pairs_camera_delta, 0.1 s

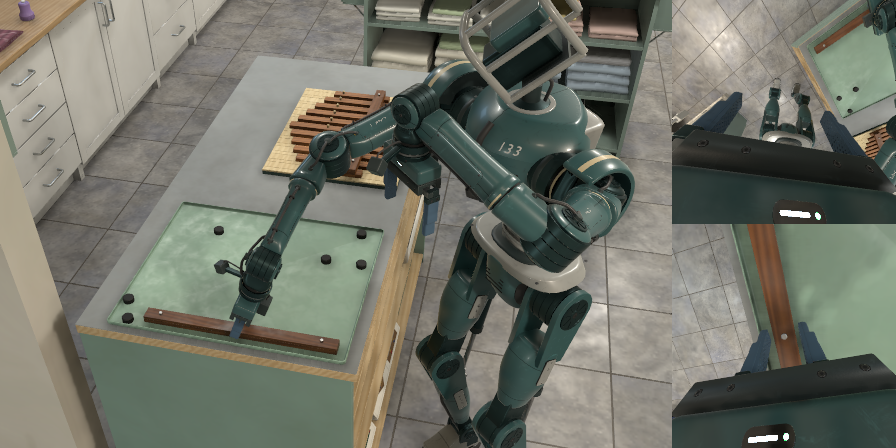R -216 225 1737, -32 68 66, 23 -62 75, 40. L 129 -26 1377, 1 78 63, -49 -55 68, 110. Base. Camera 1297, -1 -78 -63

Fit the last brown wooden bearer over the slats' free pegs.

R: position x=+0 y=+3 z=+3 | L: position x=+0 y=+0 z=+0
